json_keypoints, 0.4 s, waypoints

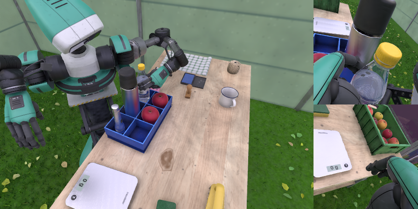R 440 -179 229, 0 0 -100, 100 0 0, 96, tips 15 -12 123, 21 106 124, 4 106 125, -13 107 122, -28 104 102. L 245 245 153, -53 -62 -58, -76 65 0, 52, tips 14 -12 124, 23 -78 125, 6 -80 125, -10 -43 56, -22 -42 51. Camera 925 27 707, -65 28 -71, 40 92 0
{"right": {"points": [440.5, -179.1, 349.1, 382.4, -178.9, 229.2, 498.4, -179.0, 229.1], "thumb": [15.0, -12.0, 123.1], "index": [21.1, 105.6, 124.2], "middle": [4.0, 106.3, 125.3], "ring": [-12.5, 106.7, 121.6], "little": [-28.1, 104.4, 102.2]}, "left": {"points": [308.8, 319.6, 222.5, 217.6, 268.5, 153.3, 272.8, 221.7, 153.1], "thumb": [14.5, -11.7, 124.2], "index": [23.3, -78.0, 125.2], "middle": [6.2, -80.1, 125.3], "ring": [-10.2, -43.3, 55.7], "little": [-22.0, -42.1, 50.7]}}

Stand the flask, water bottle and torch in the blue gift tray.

{"right": {"points": [440.0, -179.4, 349.4, 382.0, -179.3, 229.4, 498.0, -179.3, 229.4], "thumb": [14.9, -12.0, 123.1]}, "left": {"points": [308.6, 319.3, 215.0, 223.1, 263.8, 145.3, 267.3, 226.3, 145.1], "thumb": [18.9, -43.9, 118.0], "index": [21.8, -61.6, 122.3], "middle": [5.6, -63.2, 121.0], "ring": [-10.3, -43.6, 55.5], "little": [-21.6, -42.1, 50.7]}}
